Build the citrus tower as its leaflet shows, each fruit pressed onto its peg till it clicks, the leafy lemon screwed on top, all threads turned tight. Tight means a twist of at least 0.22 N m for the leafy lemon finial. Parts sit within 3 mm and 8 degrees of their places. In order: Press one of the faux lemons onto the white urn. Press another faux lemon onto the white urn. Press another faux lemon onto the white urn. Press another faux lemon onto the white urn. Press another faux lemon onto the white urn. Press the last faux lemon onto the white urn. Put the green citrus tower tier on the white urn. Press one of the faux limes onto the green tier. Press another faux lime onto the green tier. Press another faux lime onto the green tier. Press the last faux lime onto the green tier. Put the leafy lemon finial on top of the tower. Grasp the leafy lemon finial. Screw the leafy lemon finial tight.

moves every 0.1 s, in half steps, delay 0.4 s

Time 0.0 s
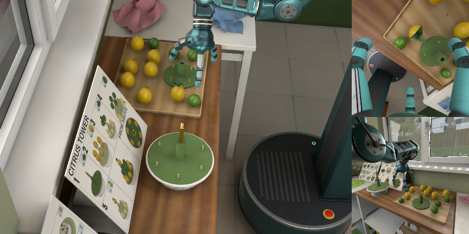C548 R524790574491600499490500600148t500416653i573542653m427542653e593734588

hold
B505500500
B518500500
B534500500
B546500500
B549500500
B544500500
B530500500
B513500500
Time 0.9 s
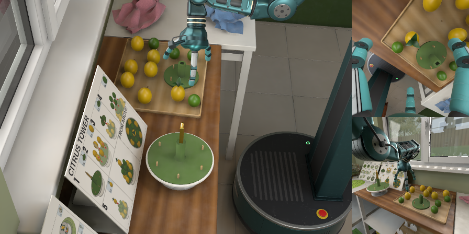C548 R513789574490599499490500600148t500416653i573542653m427542653e582734588

hold
hold
hold
hold
hold
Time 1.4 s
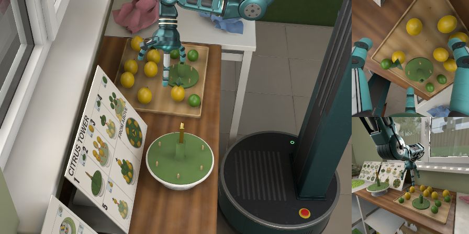C548 R499790575491600499490500600148t500416653i573542653m427542653e568734588

hold
hold
hold
hold
R498500500
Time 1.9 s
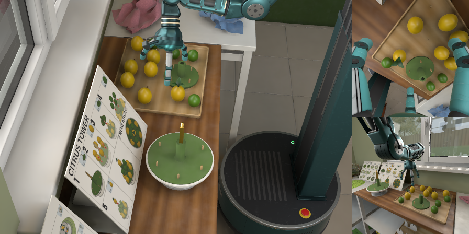C548 R498790575491600499490500600148t500416653i573542653m427542653e569734588

R490494497505506505500t500502501i497498501m503498501
R485484494510512512500t500510503i487493504m513493504
R485478492514516514500t500505500i496498500m504498500
R485478492514516514500i499499499m501499499
R485480492514516514500t500499498i502501498m498501498
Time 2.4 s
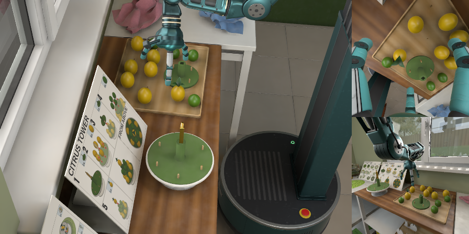C548 R498789574488599502493497600148t500417653i571541653m429541653e569734588

R483480493514516516500t500502499i499499499m501499499
R483478493512518516500t500504499
R483480493510518516500t500505500i497498499m503498499
R485478494510518516500t500504500i497498499m503498499
R485478492510516516500t500503500i497498499m503498499
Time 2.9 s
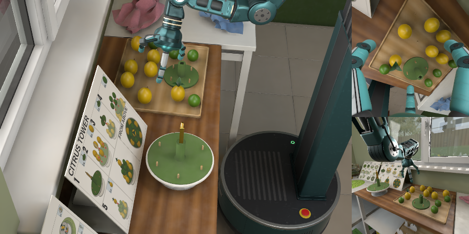C548 R494784573477596515507486599137t500422653i566538653m434538653e573736584

R485478494510516516500t500502500i496498500m504498500
R483480493510518516500t500502500i495497500m505497500
R485480494508518515500t500503500i495497500m505497500
R485478494507516517500t500506500i495497500m505497500
R485478494507516517500t500503500i496498500m504498500
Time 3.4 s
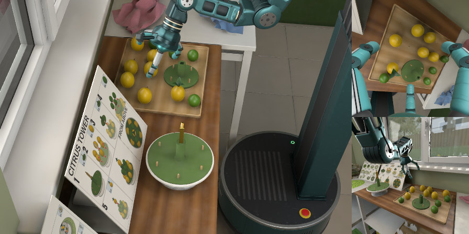C548 R489778571468591527525480595125t500429652i561535652m439535652e576738581

R485478494506518517500t500505500i495497500m505497500
R483478493506518517500t500502500
R485478494506516517500t500505500i495497500m505497500
R485480494505516519500t500509500i492495500m508495500
R487480494504514517500t500511500i489494500m511494500
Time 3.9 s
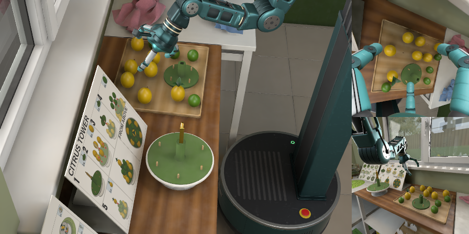C548 R485772570461583539542479588111t500434652i554531652m446531652e577738578

R492488497502508510500t500509500i489494500m511494500
R496494497t500507500i489494500m511494500
R500500500t500506500i496498500m504498500
Rt500508500i496498500m504498500
Rt500503500i496498500m504498500
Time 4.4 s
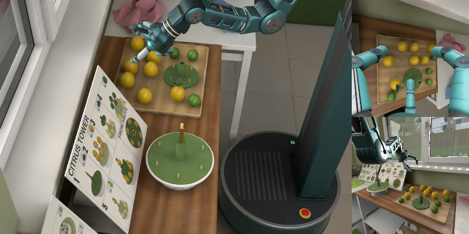C548 R481767569455576547556483581082t500447652i541524652m459524652e578738575

Rt500512498i483490496m517490496
Rt500524493i468482487m532482487
Rt500534488i463478479m537478479
R500504500t500497502i510506504m490506504
R500514500t500483506i526515511m474515511e500514500
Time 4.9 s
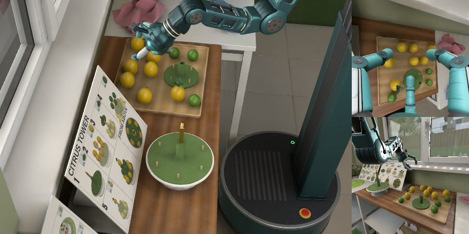C548 R481767569455576547556483581063t500456652i533519652m467519652e578738575

R500526500e500528500
R500538500e500540500
R498548500e502542500
R500554500e502544500
R500548500e502544500
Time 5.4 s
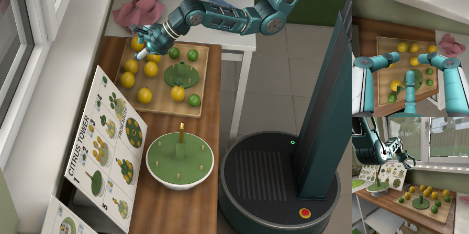C548 R481771569455576547556483581059t500461652i532519652m468519652e578741575

R500546500e500544500
R500544500e500544500
R500544500e500544500
R500542500e500544500
R500542500e500544500
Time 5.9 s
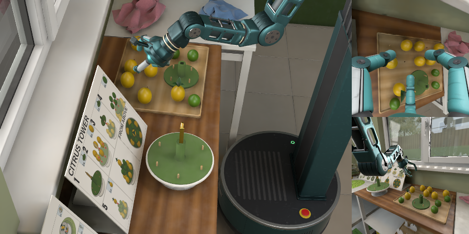C548 R481783569455576547556483581064t500460652i535520653m465520653e578752575

R500542500e500544500
R500544500e500544500
R500542500e500544500
R500542500e500544500
R500538500e500544500
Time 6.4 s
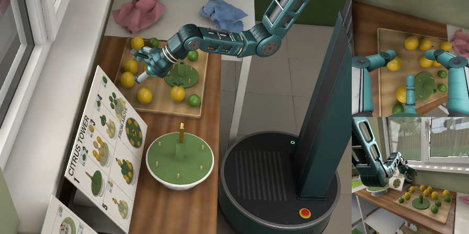C548 R481794569455576547556483581064t500460652i535520653m465520653e578763575

R500532500e498542500
R500520500e498530500
hold
hold
hold
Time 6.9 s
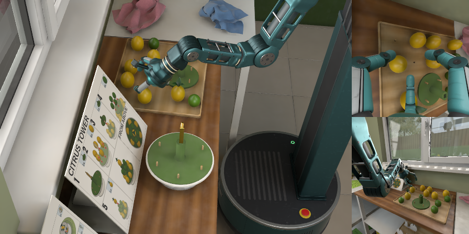C548 R481805569455576547556483581064t500460652i535520653m465520653e578775575

hold
R500520500
R500538502
R502552502
R502552500
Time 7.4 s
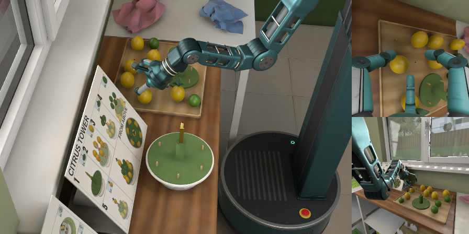C548 R481805569455576547556483581064t500460652i535520653m465520653e578776575

R502550500
R500544500
R500528500
hold
hold
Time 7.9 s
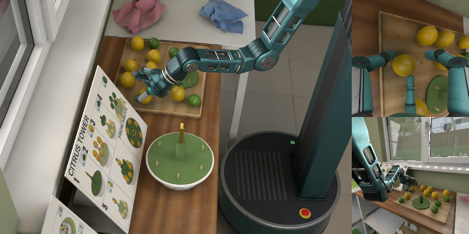C548 R481817569455576547556483581064t500460652i535520653m465520653e580777576

Rt500502500i497498500m503498500
Rt500508500i493496500m507496500
Rt500512500i489494500m511494500
Rt500511500i489494500m511494500
Rt500500499i499499499m502499499
Rt500504498i495497497m509495496
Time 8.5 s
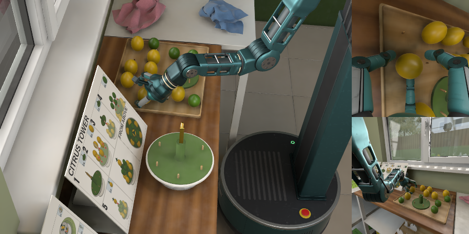C548 R481821569455576547556483581058t500462652i532519653m468519653e580777576

Rt500510496i489494494m515491493
Rt500514495i486492494m518490492
R500494500m517490493
R500476500i488493496m516490494
R503456494m516490494
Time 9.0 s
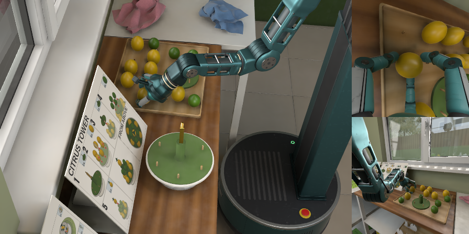C548 R481821569455576547556483581047t500467652i526515651m471516652e580777576

R519442470500492500500m516490494
R537438445502484500500m516490494
R554448425504478501500
R562460414504474499500m515490494
R566472411502472498500m515489494
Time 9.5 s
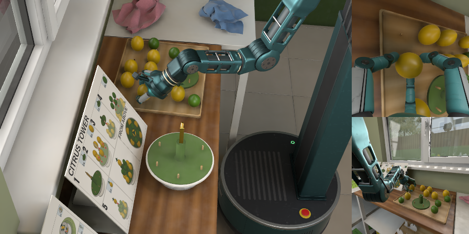C548 R484811565453576545553483583046t500467652i525514651m472516652e581777576

R566474411502470498500m515489494
R566476411502470498500i489493496m515489494
R566474409502470498500i489493496m515489494
R566476409504470499500i489493496m515489494
R567476407504468499500i489493496m515489494
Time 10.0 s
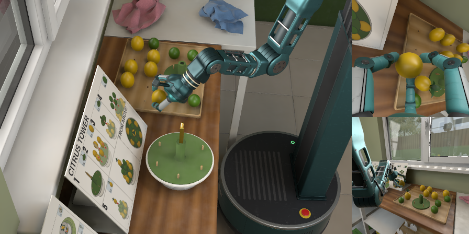C548 R498802545444575536534481592046t500467652i525514651m472516652e589780573

R565478407504468499500i489493496m515489494
R563478406502468498500i489493496m515488494
R561480406503468496500i489492496m515488494
R557480405502468498500i489492496m515488494
R546480400500466498500i489492496m515488494
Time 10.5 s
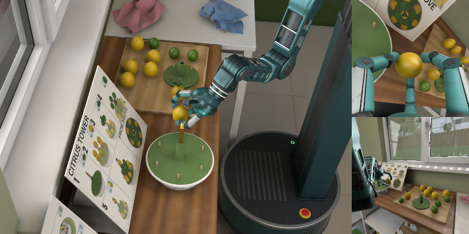C548 R515796521436574522507477597046t500467652i525514651m472516652e593780568

R528484395498466498500i489492496m515488494
R494490396494466497500i489492496m514488494
R460498403495470495500i489492496m514488494
R429506420493476493500i489492496m514487494
R416514439491482493500i489492496m514487494
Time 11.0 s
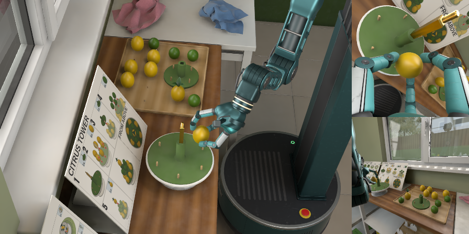C548 R528791495433574503478476594046t500467652i525514651m472516652e593777558

R428528465491488495500i489492496m514487494
R452536485494494497500t500514495i489492495m514487493
R476526496496498497500i489492495m514487493
Ri490492495m514487493
R498500502i490492496m514487494
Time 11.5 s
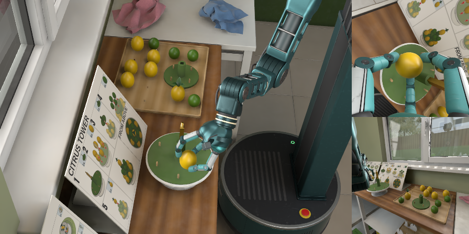C548 R513794475438577487459482589046t500467652i525514652m472516652e580768547

Ri490492496m514487494
Ri490492496m514487494
Ri490492496m514487494
R500506502500500502500t500522491i479486489m524481487
R502518502499498504500t500533483i467479478m536474475
R501528504499498506500t500535482i465478476m538473473
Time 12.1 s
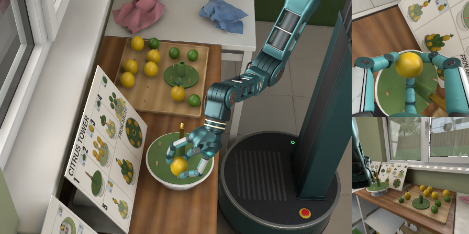C548 R510797474439578485458484589046t500467652i525514651m472516652e578767548

R501530504i466478477m537473473
R500528502i467479478m537473473
R500530502500502502500i467479478m537473473
R500530500i467479478m537473473
R500528502500500502500i467479478m537473473
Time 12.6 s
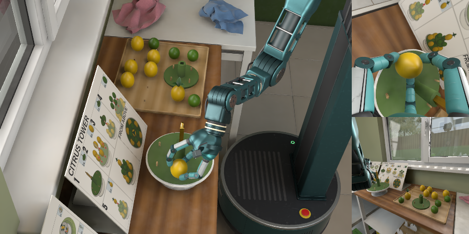C548 R510802475437576484458483589044t500468652i524514651m473516651e580769550

R500530502500500498500i467478478m537473474
R498530502503500490500i467478478m536474474
R498522500t500533484i463479474m539478474
R498510500
R500502500504500501500
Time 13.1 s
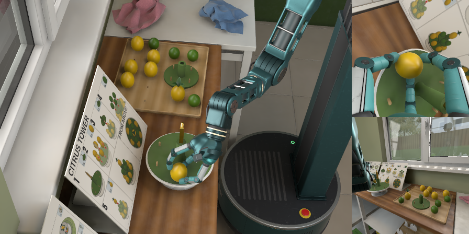C548 R510805475435574483459485590044t500468651i524514651m473515651e581770550

R500496500
R500492500
hold
hold
R500496500t500526489i472484483m531482482
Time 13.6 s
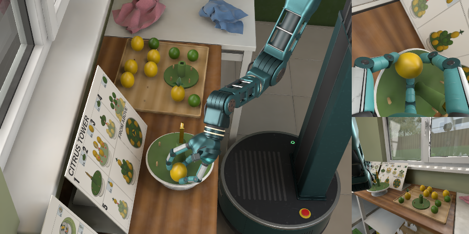C548 R510805475438576484458485590044t500468651i524514651m473515651e580770550

R500500500t500509497i489494496m512493496
Rt500499500i500500501m500500501
Rt500499500i501501500m499500500
R500502500t500499500i501501500m499501500
Rt500499500i502501499m499501499
Rt500495500i506504500m496502500
Rt500493500i509505500m494503500
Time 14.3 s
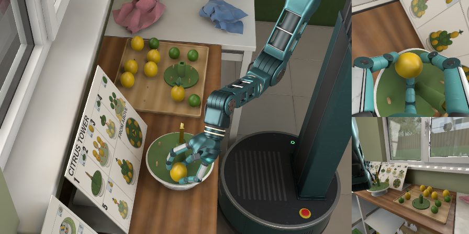C548 R510805475437576484458484590048t500465652i525514652m472516652e580769550

Rt500495501i507504501
Rt500499501
hold
R500496500t500501500m500500501
R502476500
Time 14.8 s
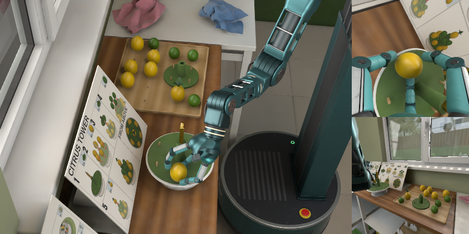C548 R510805475437576484458484589063t500459652i533519652m466520652e580769550

R504452501
R514424504501504496500
R523408510501506490500
R527398522502510486500
R527402536504514484500
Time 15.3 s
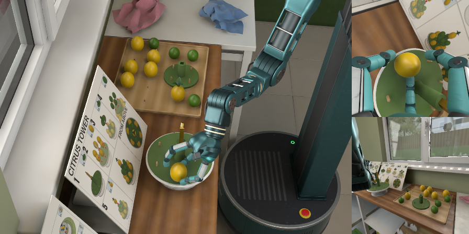C548 R510800475437576484458484589064t500460653i534520652m465520653e580769549

R516406553502516486500
R500414567500516488500
R480430578499516492500
R465446586501514496500
R454464592500510500500
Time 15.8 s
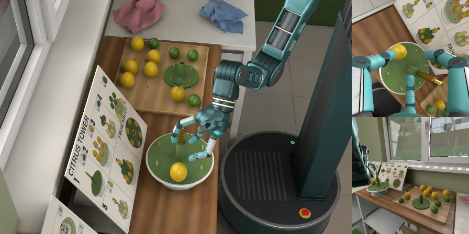C548 R517776482444583491465487593063t500460653i534520652m465520653e576765545

R449480595502508502500
R451502598503508505500
R457516599505508505500
R461528599507506505500
R465536598507506505500
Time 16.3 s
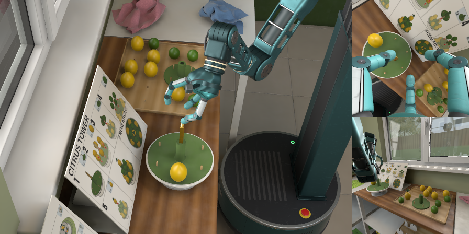C548 R508764505446584495474488596063t500460653i534520652m465520653e568763551

R471542597508508503500
R473544597508508503500
R475544597507506505500
R479546598509506505500
R481546598509508505500
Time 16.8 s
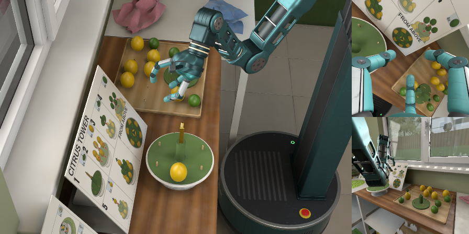C548 R498771530442582503480483596063t500460653i534520652m465520653e568769565

R481544598509508505500
R483542599507508505500
R485542601507508505500
R487542601507508505500
R487542599507508505500
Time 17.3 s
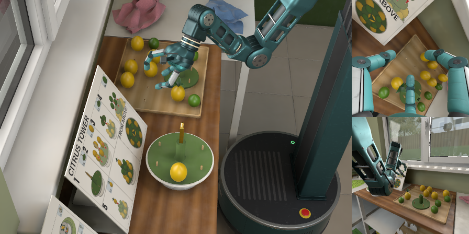C548 R492782556439579512487475596063t500460653i534520652m465520653e574775577

R487542599507508505500
R487542599507508507500
R489544597507508507500
R492546592505508505500
R495544570503508505500
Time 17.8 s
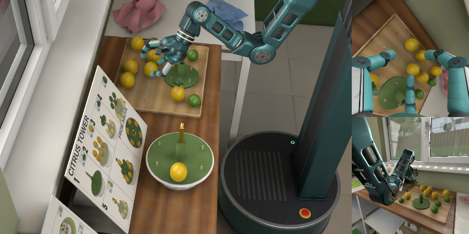C548 R487794585437574522496469595063t500460653i534520652m465520653e580778586

R497538544504506503500
R499524520
hold
R500500500
hold
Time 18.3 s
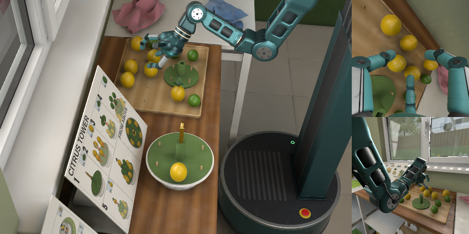C548 R486805603435571528502465594063t500460653i534520652m465520653e585779591

R500502500
R500518500
R500536498
R500548498
R500550498
R500548500
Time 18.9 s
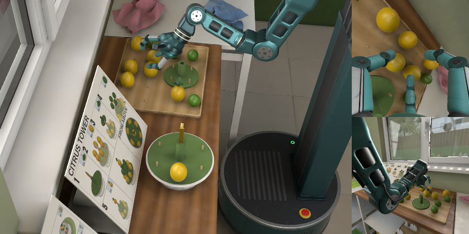C548 R486807604435571528502465594063t500460653i534520652m465520653e585779591

R500542500
R500526500
hold
hold
Rt500503500i498499500m503498500
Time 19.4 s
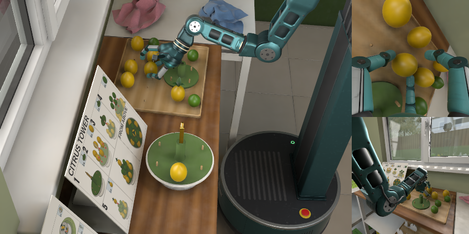C548 R486819604435571528502465594063t500460653i534520652m465520653e587780590

Rt500509500i493496500m508495500
Rt500512500i490494500m511494500
Rt500512500i490494500m511494500
Rt500502499i499499500m503498499
Rt500506497i496497498m510494496
Rt500512495i489494495m516491493
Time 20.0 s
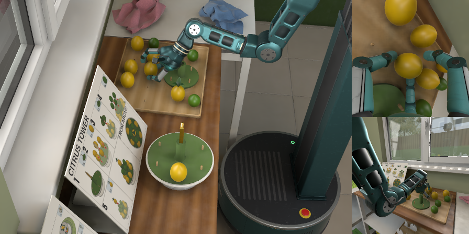C548 R486820604435571528502465594050t500466653i528516652m470517654e588780590

Rt500515494i485492493m519489491
R500496500t500515495i486492494
R500476498i487493495
R501454492500498500500m518489493
R503438468500492500500m518489493
R507436440502486498500
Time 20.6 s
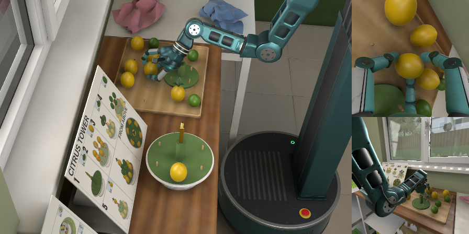C548 R486820604435571528502465594047t500467652i526515651m471517653e588780590

R513444413503480496500
R519456400503478496500
R524464394501476496500
R528468395501476496500
R532470394500474498500
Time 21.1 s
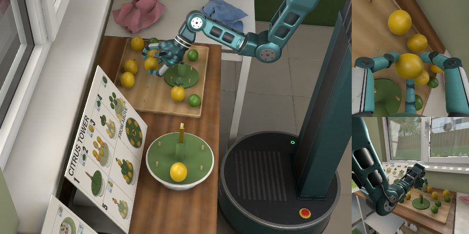C548 R487807595434571524496464593047t500467652i525515651m471517653e586780588

R538474395500474498500m518488493
R542476397500476498500m518488493
R546480398498476500500m518488493
R551482401498476500500m518488493
R555484401498476500500i488494496m518488493
